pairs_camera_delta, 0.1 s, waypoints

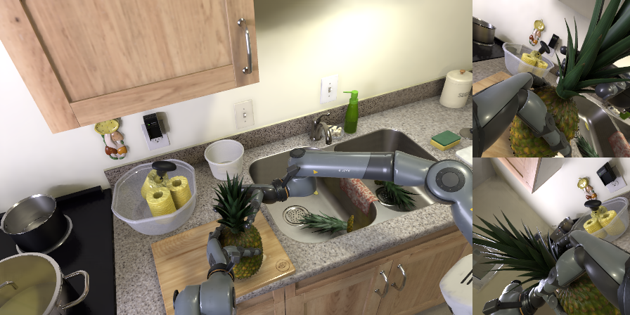R -8 152 892, -54 67 -51, -82 -29 49, 69, tips 17 -3 125, 28 92 127, 6 72 125, -16 80 121. L 3 227 955, 62 -17 77, 77 35 -54, 96, tips 17 24 117, 28 -99 125, 6 -105 125, -18 -107 121. Camera 1844, -11 -77 -63

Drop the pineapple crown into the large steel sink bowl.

R: position x=+0 y=-1 z=+0 rotation rx=-0.8 ry=-5.8 rz=-4.8 grip=-14 thumb thumb_x=+2 thumb_y=+17 thumb_z=+2 index index_x=+0 index_y=-3 index_z=+0 middle middle_x=+0 middle_y=-7 middle_z=-3 ring ring_x=+0 ring_y=+0 ring_z=+0 | L: position x=+1 y=+1 z=+2 rotation rx=+0.0 ry=+0.0 rz=-0.5 grip=-2 thumb thumb_x=-3 thumb_y=-27 thumb_z=+8 index index_x=+0 index_y=+30 index_z=+2 middle middle_x=-1 middle_y=+23 middle_z=+0 ring ring_x=-3 ring_y=+10 ring_z=+3
